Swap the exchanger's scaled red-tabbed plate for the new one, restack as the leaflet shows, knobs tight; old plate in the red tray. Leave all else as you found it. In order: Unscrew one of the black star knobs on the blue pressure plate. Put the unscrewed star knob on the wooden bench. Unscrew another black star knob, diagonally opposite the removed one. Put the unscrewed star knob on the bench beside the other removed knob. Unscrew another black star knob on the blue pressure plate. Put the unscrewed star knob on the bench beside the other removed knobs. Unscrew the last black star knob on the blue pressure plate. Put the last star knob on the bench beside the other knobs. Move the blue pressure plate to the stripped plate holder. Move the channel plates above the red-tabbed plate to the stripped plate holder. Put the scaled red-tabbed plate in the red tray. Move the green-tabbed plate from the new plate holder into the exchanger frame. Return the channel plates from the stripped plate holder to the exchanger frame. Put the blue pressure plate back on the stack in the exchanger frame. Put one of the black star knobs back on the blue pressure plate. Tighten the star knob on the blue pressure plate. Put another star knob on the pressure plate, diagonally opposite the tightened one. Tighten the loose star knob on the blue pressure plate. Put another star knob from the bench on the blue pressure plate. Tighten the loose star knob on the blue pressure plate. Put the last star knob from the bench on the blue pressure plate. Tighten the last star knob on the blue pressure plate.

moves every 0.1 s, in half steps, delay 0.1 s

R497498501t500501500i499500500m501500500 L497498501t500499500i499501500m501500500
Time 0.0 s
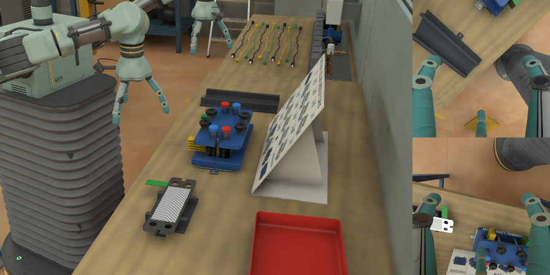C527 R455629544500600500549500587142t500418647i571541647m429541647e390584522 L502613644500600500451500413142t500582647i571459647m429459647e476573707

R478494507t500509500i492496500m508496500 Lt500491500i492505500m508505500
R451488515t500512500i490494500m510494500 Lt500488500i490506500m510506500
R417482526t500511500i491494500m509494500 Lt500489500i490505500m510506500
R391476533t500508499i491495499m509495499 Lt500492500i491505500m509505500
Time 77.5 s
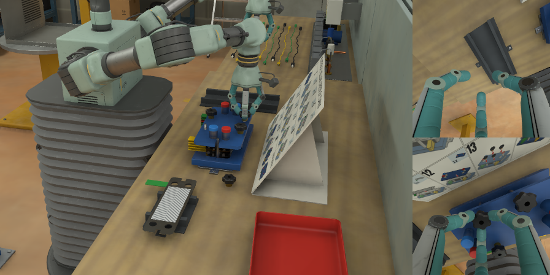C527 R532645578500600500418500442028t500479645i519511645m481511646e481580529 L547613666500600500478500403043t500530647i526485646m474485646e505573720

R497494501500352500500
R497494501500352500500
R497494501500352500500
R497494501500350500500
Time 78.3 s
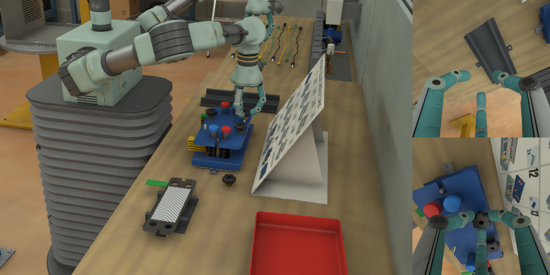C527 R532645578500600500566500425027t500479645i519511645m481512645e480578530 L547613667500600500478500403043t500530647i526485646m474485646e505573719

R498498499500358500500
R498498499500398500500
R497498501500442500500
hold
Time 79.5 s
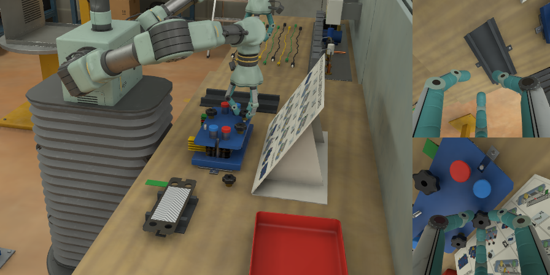C527 R532644578500600500600500491029t500477646i519511646m480511646e480577530 L547613667500600500478500403043t500530647i526485646m474485646e505573719

R496442495500518500500t500511496i487493494m513493494
R491438474500536500500t500510496i488493494
R485444444500572500500m512493494
R477460412500606500500t500509496i489494495
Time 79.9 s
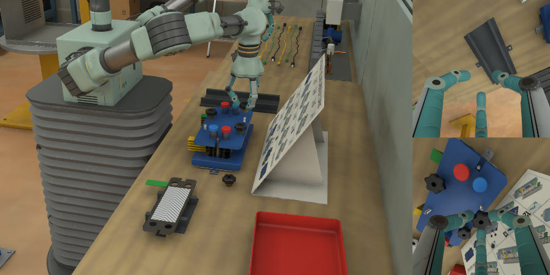C527 R532635576500600499597500477029t500477646i520511646m480511646e477572529 L547613667500600500478500403043t500530647i526485646m474485646e505573719

R471478392501628498500m511493495
R469490385501636498500t500511496i487493494m513493494
R470496383500640500500t500512495i486492493m514492493e445506434
R471498385500640500500t500513494i484491492m516491492e448508441
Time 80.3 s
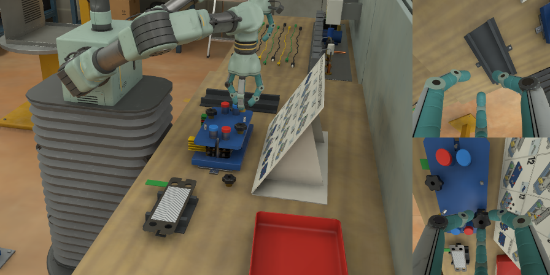C527 R528632559501600500560500420029t500477646i520511646m481511646e467572518 L547613666500600500478500403043t500530647i526485646m474485646e505573719

R470498386500640500500m515491492e447508446
R470498386500640500500
R470498386500640500500t500512495
R471500385500640500500
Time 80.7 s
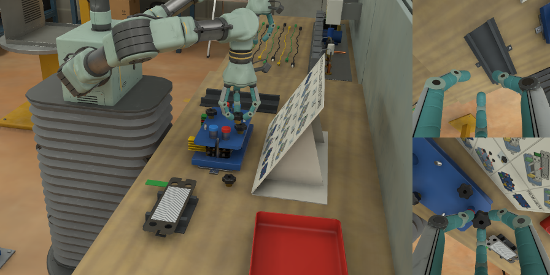C527 R523632540500600500485500401029t500478646i520511646m481512646e458573509 L547613666500600500478500403043t500530647i526485646m474485646e505573719

R470504386500640500500
R470516386500640500500
R472530387500640500500
R473550393499634502500
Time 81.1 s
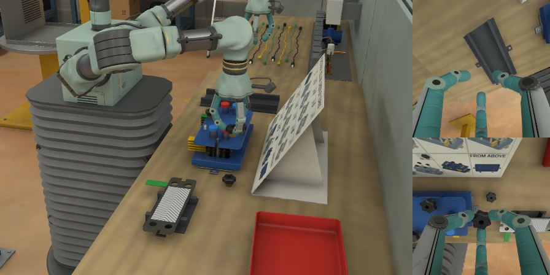C527 R519633522500600500419501441029t500478646i520511646m481512646e449578501 L547613666500600500478500403043t500530647i526485646m474485646e505573719

R475572401499622502500
R479592421499600502500
R483608438498576499500
R488612461498550499500
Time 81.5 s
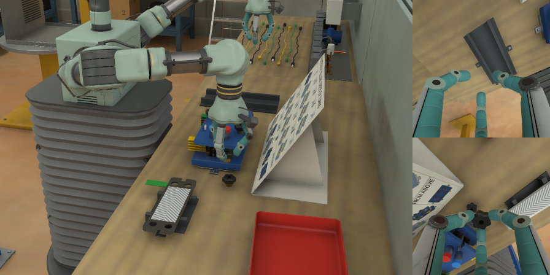C527 R515643507500600500400500498029t500478646i520511646m481512646e445585496 L547613666500600500478500403043t500530647i526485646m474485646e505573719

R493602478498530499500t500510496i487493494m512492494
R494582491t500508497i489494495m510493495
R497558498500506500500
R497534501
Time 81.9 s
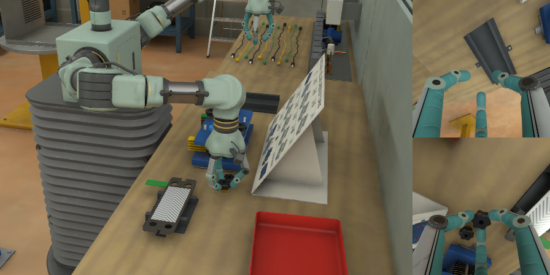C527 R514662501500600500402500522029t500477646i520511646m480511646e444596492 L547613666500600500478500403043t500530647i526485646m474485646e505573719

R499514502
hold
hold
hold
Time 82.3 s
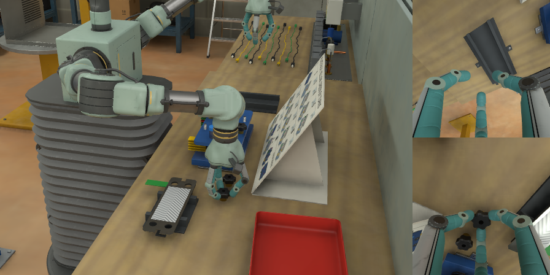C527 R514666501500600500403500522030t500477646i519511646m480511646e444597491 L547613666500600500478500403043t500530647i526485646m474485646e505573719

hold
R498498503
R499498504
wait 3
Rt500507498i492495497m508496497
Rt500502499i497498499m503498499
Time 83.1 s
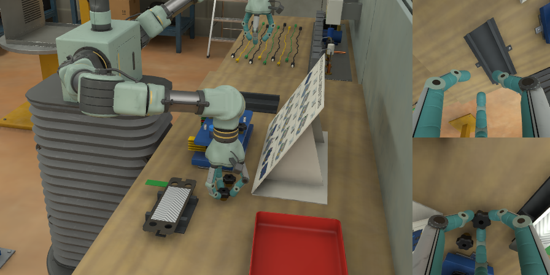C527 R514666502500600500403500522032t500476646i521512646m479512646e445597491 L547613666500600500478500403043t500530647i526485646m474485646e505573719

Rt500499500i501500500m499500500
Rt500498500i502501500m498501500
Rt500497500i503502500m497502500
R499496502t500496500i503502500m496502500
R499484502t500496500i504502500m496502500
R498466503t500497500i503502500
R497436505501502498500
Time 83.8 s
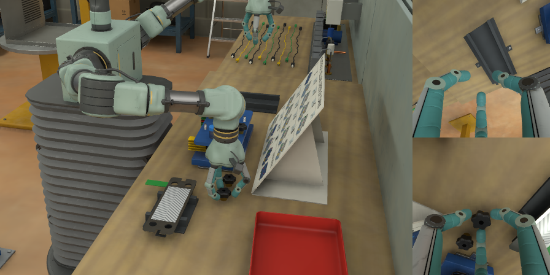C527 R514665502500600500403500522041t500471647i524514646m475514646e445596492 L547613666500600500478500403043t500530647i526485646m474485646e505573719

R497412512501506498500
R494390527501516498500e499444516
R493384546501526498500e503438521
R491390571501540498500
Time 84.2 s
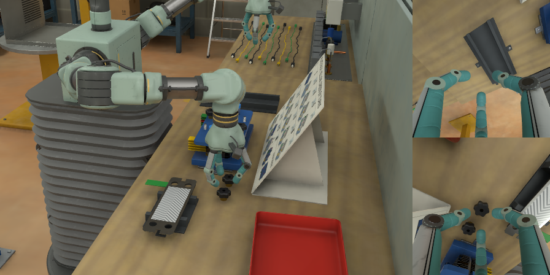C527 R514651504501600501404501527043t500470647i526515646m474514646e443588493 L547613666500600500478500403043t500530647i526485646m474485646e505573719

R490406594501554498500
R486432614502566501500
R486454625502574501500
R486474633504578501500
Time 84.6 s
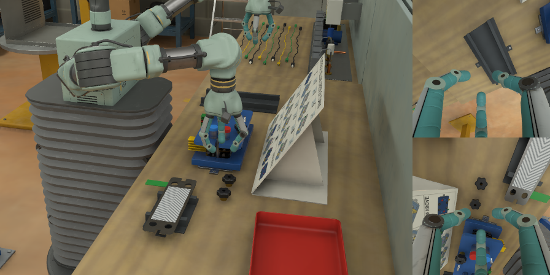C527 R513637519502600501416501554043t500470647i526515646m474514646e445582497 L547613666500600500478500403043t500530647i526485646m474485646e505573719

R486488635504580501500
R485494637504582501500
R484498636504582501500
R484498636504582501500
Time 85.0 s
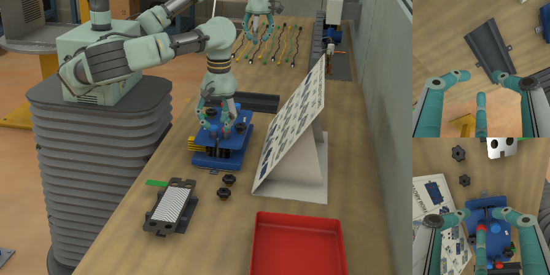C527 R511635541502600501448500585043t500470647i526515646m474514646e452580501 L547613666500600500478500403043t500530647i526485646m474485646e505573719

R484498636504582501500e564492548
R485498637506582499500e569490556
R485500637506582499500
R486510633506580499500
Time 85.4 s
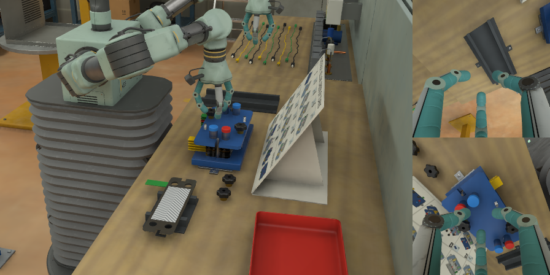C527 R509635563503600502491498600043t500470647i526515646m474515646e463578509 L547613666500600500478500403043t500530647i526485646m474485646e505573719

R485522623506574502500
R488542590506556502500
R491554557504536501500
R494552523
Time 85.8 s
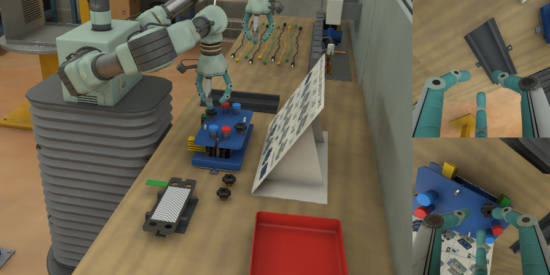C527 R507639582504600503530496595043t500470647i526515646m474515646e473581518 L547613667500600500478500403043t500530647i526485646m474485646e505573719

R496542507
R497524501
hold
hold
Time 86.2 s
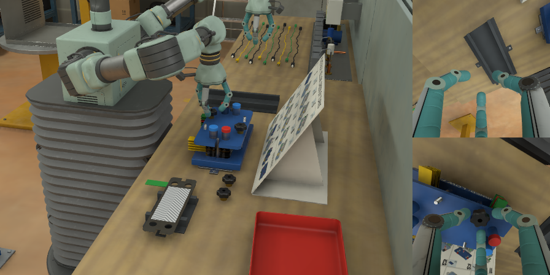C527 R507646584504600503534495594043t500470647i526515646m474515646e475585518 L547613666500600500478500403043t500530647i526485646m474485646e505573719

hold
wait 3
R497498498
R498498496
hold
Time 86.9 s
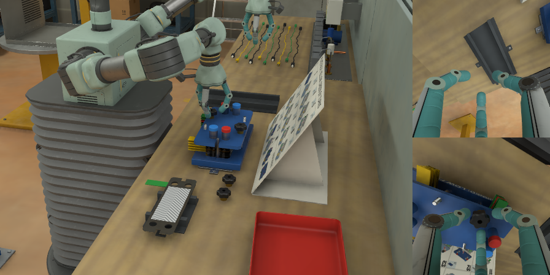C527 R507646584504600503534495594043t500470647i526515646m474515646e475585518 L547613667500600500478500403043t500530647i526485646m474485646e505573719

hold
R497498498
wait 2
R497498501t500504500i497498500m504498500
R497498501499500502500t500505500i496498500
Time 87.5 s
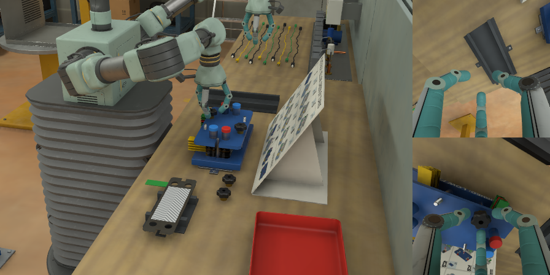C527 R507646583504600503534495594042t500471647i525514646m475514646e475585517 L547613667500600500478500403043t500530647i526485646m474485646e505573719

Rt500505500m504498500
R497498501t500505500i496498500m504498500
Rt500505500i496498500m504498500
Rt500499500i496498500m502499500
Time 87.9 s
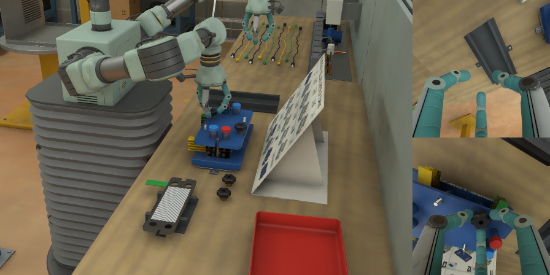C527 R506646583503600503534496594032t500476647i521512647m479512647e475585518 L547613666500600500478500403043t500530647i526485646m474485646e505573719

Ri499499500m500501500
R499498502501494498500t500514494i485491493m516491492
R497498501501476498500t500527487i471483481m530483480
R497498501499450497500t500535480i463479469m539478469
R497498501497412498500
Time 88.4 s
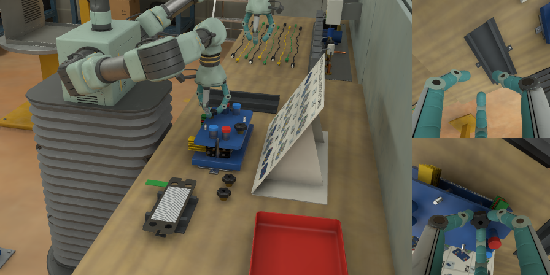C527 R506647583504600503528496596029t500477646i518511646m480511646e475585518 L547613666500600500478500403043t500530647i526485646m474485646e505573719

R499496502495382497500i464479470
R499496502494362494500t500532480
R499496502494354494500i465478471
R499496502494352494500
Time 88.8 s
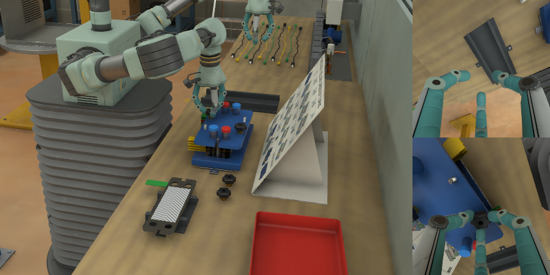C527 R506647583504600503456499590028t500478646i518511645m480511646e474583518 L547613666500600500478500403043t500530647i526485646m474485646e505573719

R499496502493350496500e497482508
R499496502494350494500
R499496502494350494500
R498496503494352494500
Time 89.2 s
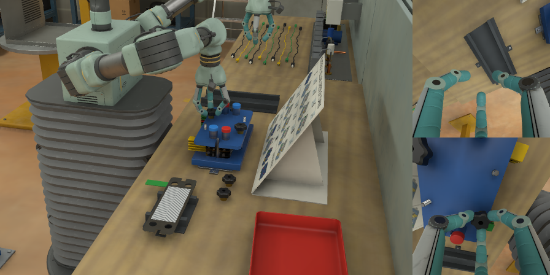C527 R506647583503600503404502527028t500478646i519510645m481511646e474580519 L547613666500600500478500403043t500530647i526485646m474485646e505573719

R498496503494352494500
R498496503494352494500
R498496503494350494500i463480471m536479471
R498496503494350494500
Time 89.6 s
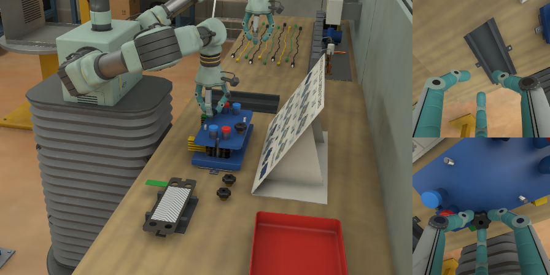C527 R506647583503600503415504447028t500478646i519510645m482512645e473579519 L547613666500600500478500403043t500530647i526485646m474485646e505573719

R498496503496350495500
R499496502496352495500i463481471m535478472
R499496502496352495500
R498496503497352493500
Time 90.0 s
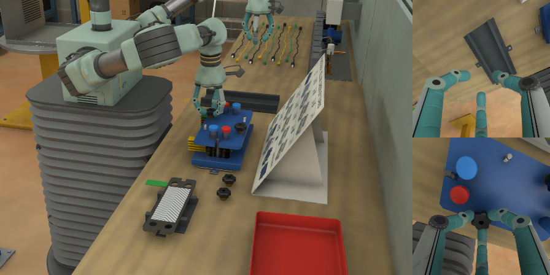C527 R507647583503600503483503402028t500478646i519510646m482512645e473578520 L547613666500600500478500403043t500530647i526485646m474485646e505573719

R496496502497350493500i462480470m535477472e494490501
R496494502497350493500
R496494502494350494500
R498496503494352494500
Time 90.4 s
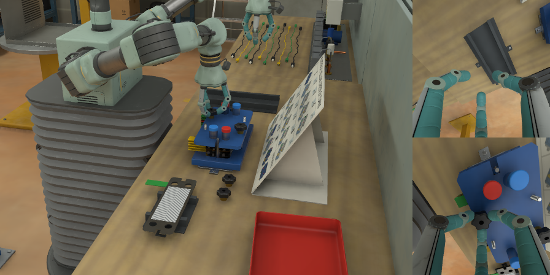C527 R507646583503600503562500421028t500478646i519511646m482512645e472576520 L547613666500600500478500403043t500530647i526485646m474485646e505573719

R498496503496352495500
R496496502496352495500
R497494501496358495500
R497496501498396496500
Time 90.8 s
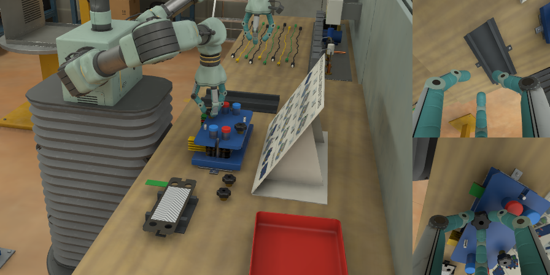C527 R507646583504600503600496492028t500479646i518512646m481512645e472575520 L547613666500600500478500403043t500530647i526485646m474485646e505573719

hold
hold
hold
hold
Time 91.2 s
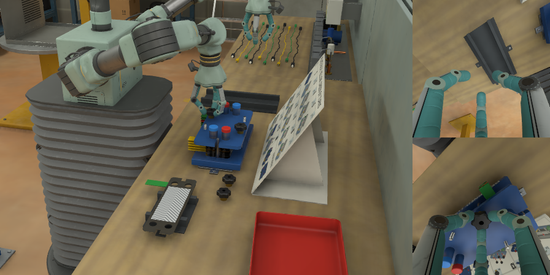C527 R507646583504600503598496517028t500479646i518512646m481512645e472575520 L547613666500600500478500403043t500530647i526485646m474485646e505573719

R499490502500500500500t500525487i470483480m529482481
R497486501500504500500t500509497i489494495m511493496
R497480501500522500500t500499500i501500500m499500500
R496478502503550499500t500498500i501501500m499501500
R497480501503588502500t500497499i502502499m498501499
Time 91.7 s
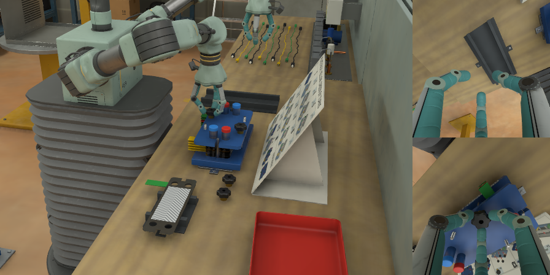C527 R507645583504600503600496507032t500476647i520512646m479513647e471574521 L547613666500600500478500403043t500530647i526485646m474485646e505573719

R497488501505618503500t500497499i503502499m497501499e499498502
R498496499507638504500t500496500i505503500m496502500e502502501
R498498499507646504500t500496501m496502501
R498498499507648504500i503501501
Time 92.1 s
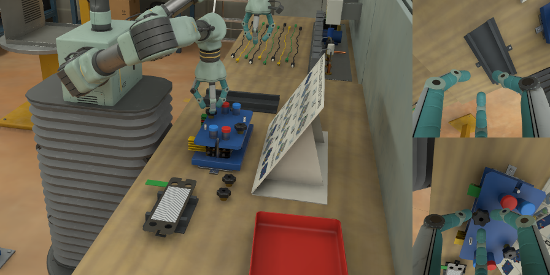C527 R507643584504600503581499441040t500472646i524515646m476514646e471574521 L547613667500600500478500403043t500530647i526485646m474485646e505573719

R497498501507648504500i502500501
R497498501506648506500
R496498499506648506500i501500500
R497498498506648506500
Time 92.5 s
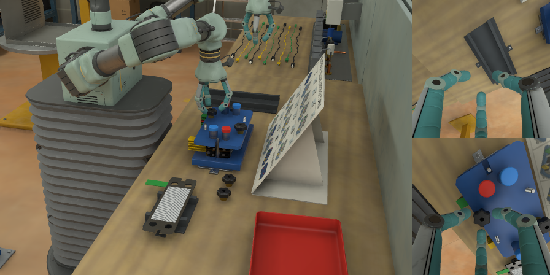C527 R507643584503600503511503401043t500471647i526515647m475515647e472575520 L547613666500600500478500403043t500530647i526485646m474485646e505573719

R498498499505648503500e502502501
R498498499505648503500
R497498501505648503500
R497498501507650504500
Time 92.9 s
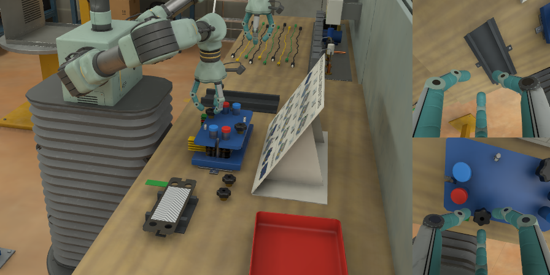C527 R507643584504600503433505426043t500471647i526515646m475515647e472575520 L547613667500600500478500403043t500530647i526485646m474485646e505573719

R497498501506650506500
R498498499506650506500
R498498499506648506500
R498498499505648503500
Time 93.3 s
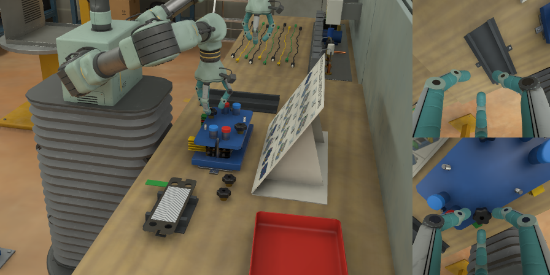C527 R507643584503600503400503500043t500471647i526515646m475515647e472577520 L547613666500600500478500403043t500530647i526485646m474485646e505573719

R497498501505648503500e503504499
R496498499505648503500
R497498501507648504500
R498502499506648506500
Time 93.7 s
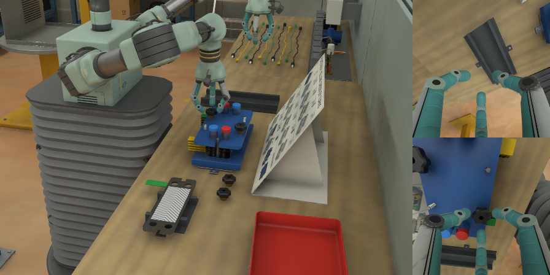C527 R507643584504600503426501567043t500471647i526515646m475515647e472577519 L547613666500600500478500403043t500530647i526485646m474485646e505573719

R498506499506648506500
R498512499506648506500
R497514501505642503500
R497512501503604502500
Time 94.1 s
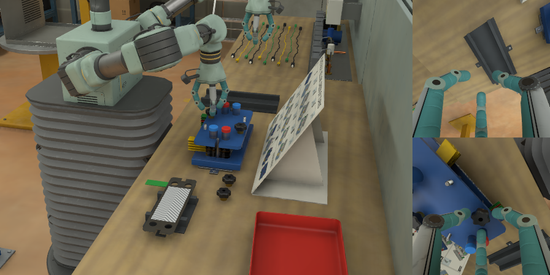C527 R507645584504600503509497599043t500471647i526515646m475515647e474581519 L547613666500600500478500403043t500530647i526485646m474485646e505573719

hold
hold
hold
hold
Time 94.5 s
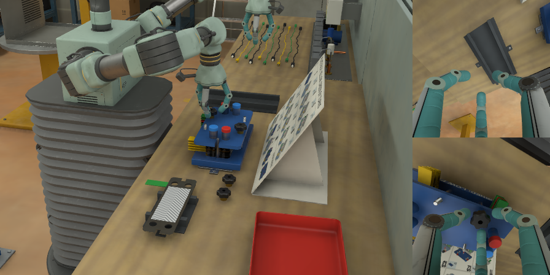C527 R507646584504600503534496594043t500471647i526515646m475515647e474582519 L547613667500600500478500403043t500530647i526485646m474485646e505573719

R498498499503500499500t500504500i497498500m504498500
Rt500505500i496498500m504497500
Rt500505500i496498500m504497500
Rt500505500i496498500m504497500
R497498501500498500500t500500499i496498500m505497500
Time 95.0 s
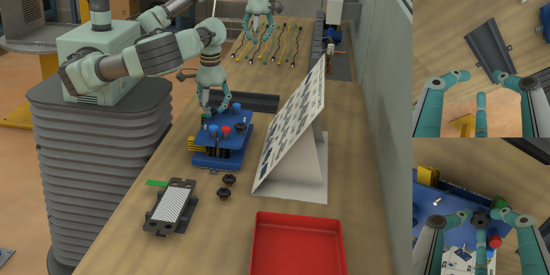C527 R507646583504600504534495594035t500475647i522513646m478512647e474582518 L547613666500600500478500403043t500530647i526485646m474485646e505573719

R497498501500494500500t500499500i496498500m502499500
R497498501498476499500i496497500m500500499
R496498499498450496500t500509497i492495496m510495495e498490503
R496498499496412495500t500521491i479487487m525487486
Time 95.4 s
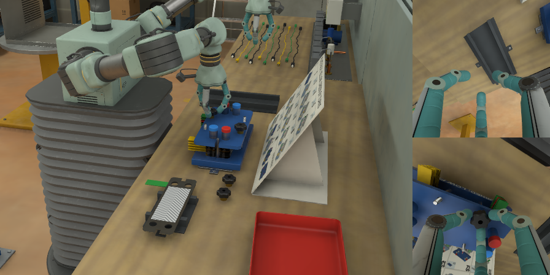C527 R507646584504600504528495596033t500474647i519512647m479511647e474582518 L547613667500600500478500403043t500530647i526485646m474485646e505573719

R497498498496382495500t500527487i473483481m531483480
R498496499494362494500t500525488
R497496501494354494500
R497496501494352494500
